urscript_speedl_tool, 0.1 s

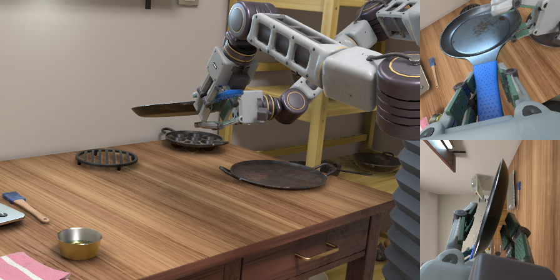R 5 281 1525, -94 4 -34, 13 96 -24, 60. L 25 248 1370, -27 84 47, 87 0 49, 39. Camera 499, 2 23 97, 100 -8 0

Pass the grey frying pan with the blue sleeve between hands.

speedl(in_tool([0.000, -0.002, -0.005, 0.00, 0.00, 0.00]), a=5) # right
rq_move(210) # right
speedl(in_tool([0.000, 0.000, 0.000, 0.00, 0.00, 0.00]), a=5) # left
rq_move(187) # left
